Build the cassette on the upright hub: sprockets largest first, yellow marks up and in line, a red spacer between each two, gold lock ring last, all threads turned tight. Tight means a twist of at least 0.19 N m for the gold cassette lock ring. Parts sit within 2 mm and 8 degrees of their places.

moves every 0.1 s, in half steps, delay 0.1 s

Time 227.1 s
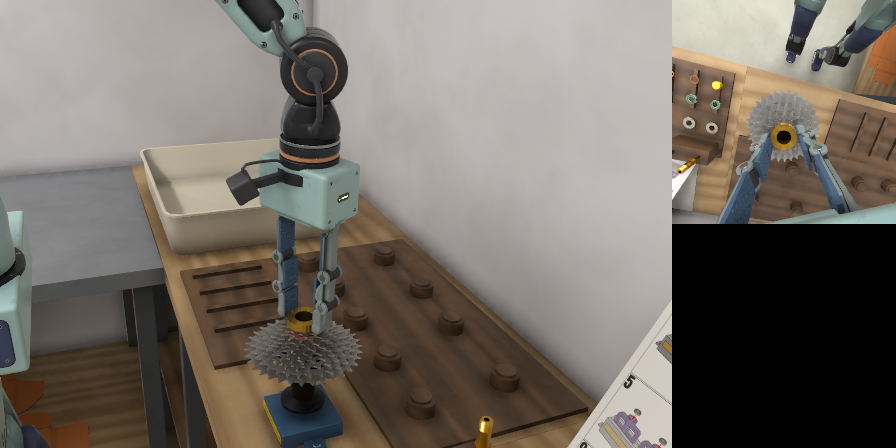C524 R496600415498600502428497570040e433470407

hold
hold
R500500498502500500510
R500500498502500500508
hold
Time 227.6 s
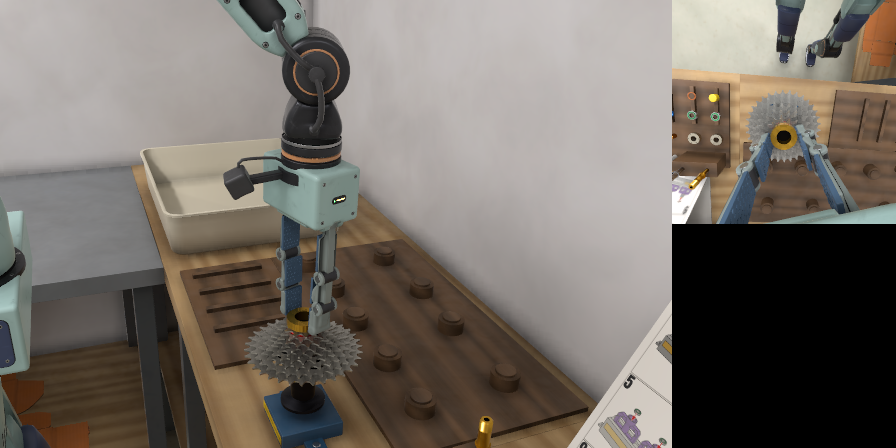C524 R496600415498600502435497576042e433470407

hold
R500500502500492500500
R500500502500458500500
R498500500500420498500
R500500500503402497500
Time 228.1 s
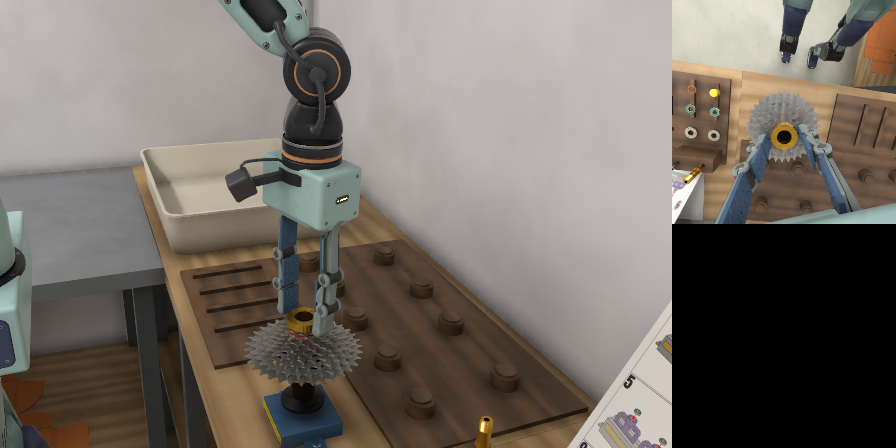C524 R496600415497600502425496566048e433470407

R500500500503400497500e500502477
R500500500502398499500
R500500500502398499500
R500500502502398499500
R500500502503400497500
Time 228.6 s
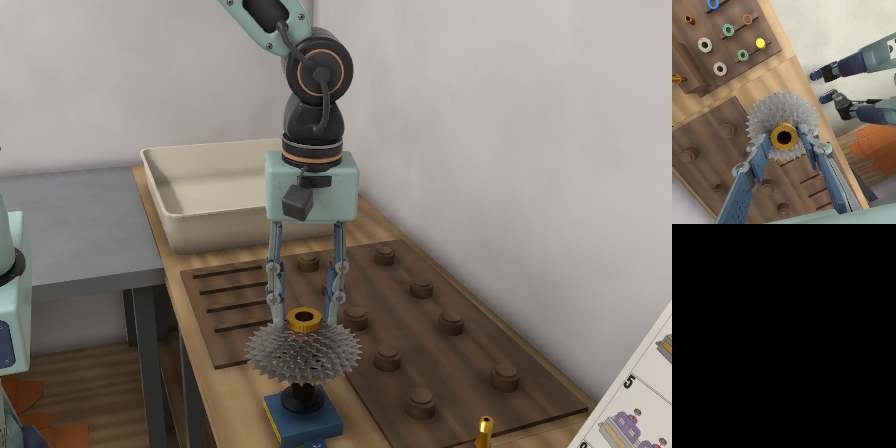C524 R496600415497600503403498477048e433470402

R500500500503400497500e500504475
R500500500500400498500
R500500500500400498500
R500500500502400499500
R498500500502400499500e503506470
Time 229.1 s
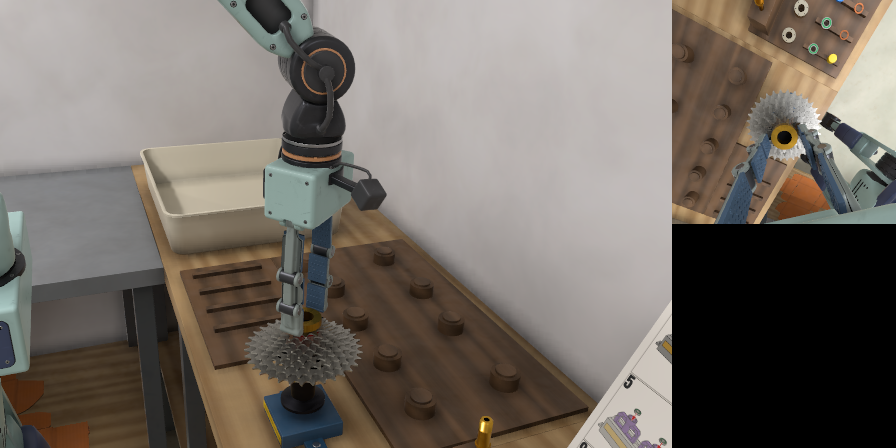C524 R496600415498600502464501407048e434471396

R500500500502400499500
R500502500502398499500
R500502500502400499500
R500500500502402499500
R500500500502400499500e502514459
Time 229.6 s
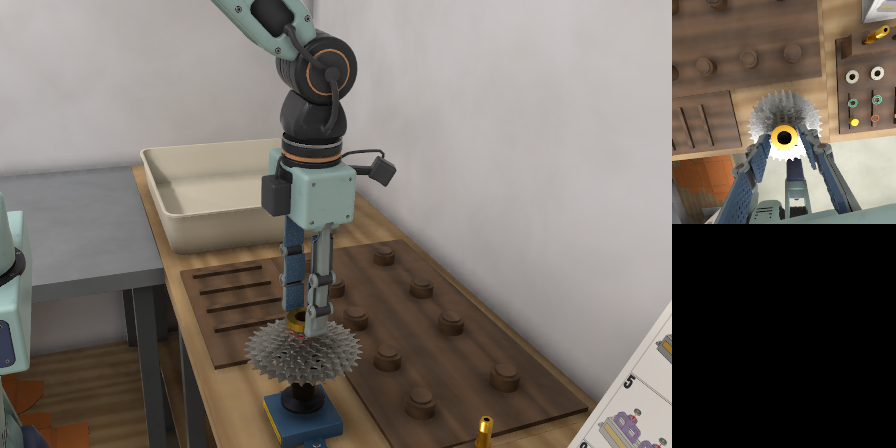C524 R496600415497600502556503417048e435473389

R500500498502400499500
R500500498502400499500
R500500500502402499500
R500500502503400497500e505522454
R500500500503400497500
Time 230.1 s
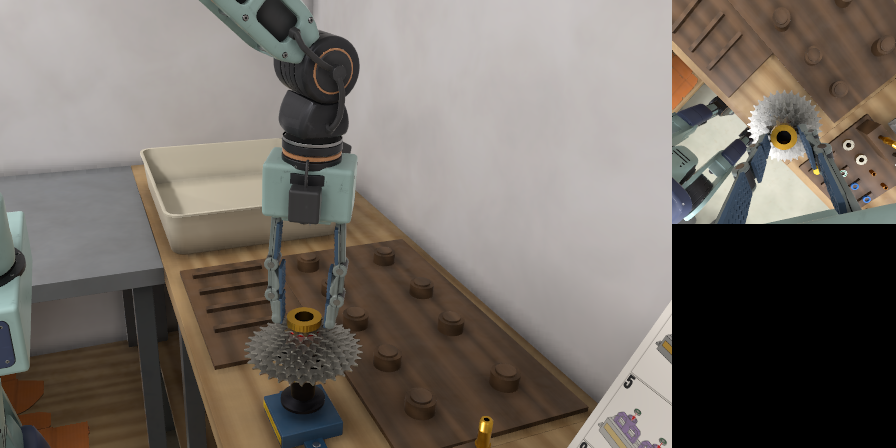C524 R496600415497600502600503499048e436478378

R500502498502400499500
R500502500502400499500
R500500500502406499500
R500500500500444498500
R500500500
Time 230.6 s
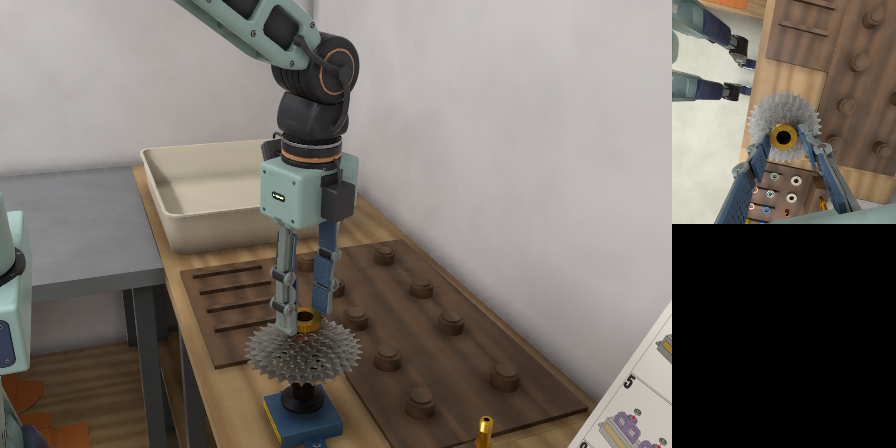C524 R496600415498600503559499581048e438485366

hold
hold
R500500500500500502483
hold
hold
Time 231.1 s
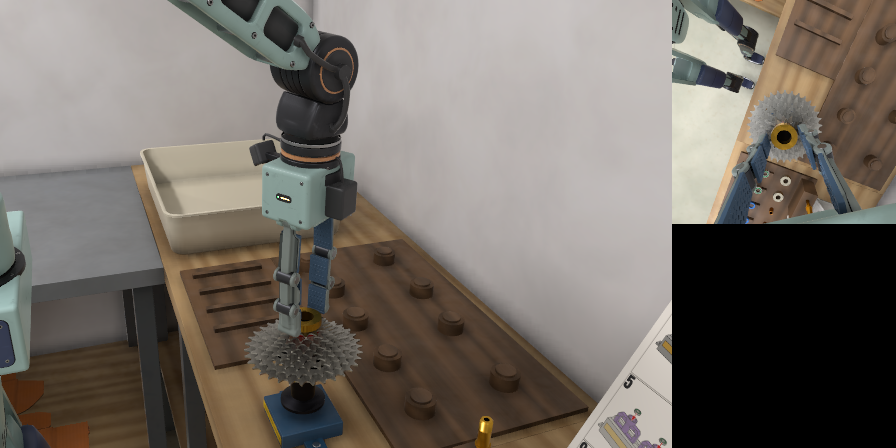C524 R496600415498600502552499586048e438486365

hold
hold
hold
R500500500500524500500e497496503
R500500500500568500500
